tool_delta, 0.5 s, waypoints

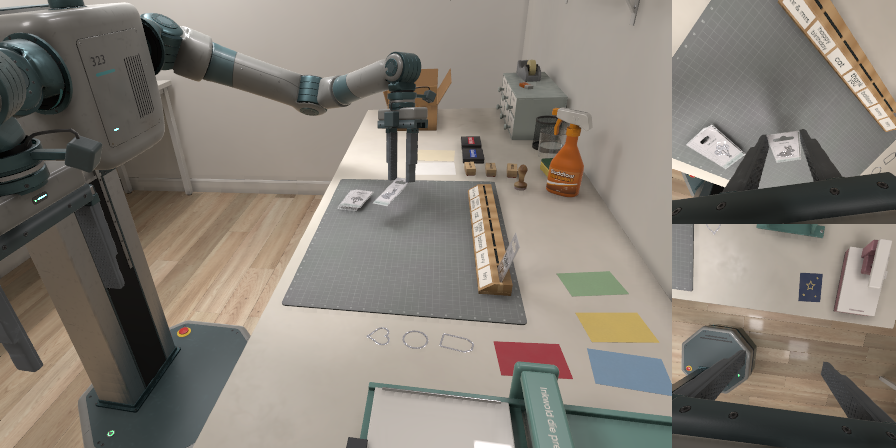R -328 323 402, 0 100 0, -22 0 -98, 128. L 132 457 1040, -4 96 -28, 60 -20 -77, 53. Base. Camera 564, -4 49 87, 100 7 0

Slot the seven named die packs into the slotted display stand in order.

R500500500 L471662503491560563494 B500500500
